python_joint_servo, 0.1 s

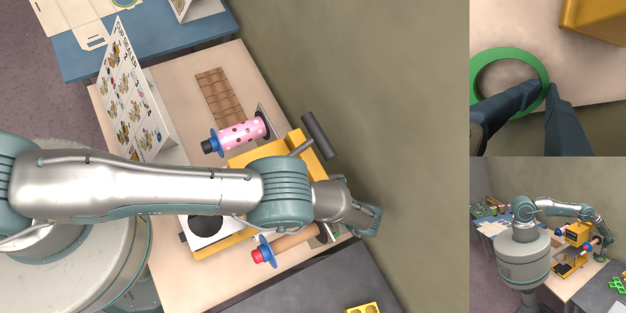R joints 34 95 45 27 49 -34, 621 -288 778, 11 34 -93, 31 88 36, 14. Torso joints 426. Base. Camera 207 -269 1763, 27 26 -93, 80 -59 7
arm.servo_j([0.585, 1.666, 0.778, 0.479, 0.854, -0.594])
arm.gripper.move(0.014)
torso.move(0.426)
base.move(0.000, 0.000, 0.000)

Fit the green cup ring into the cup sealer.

arm.gripper.move(0.008)
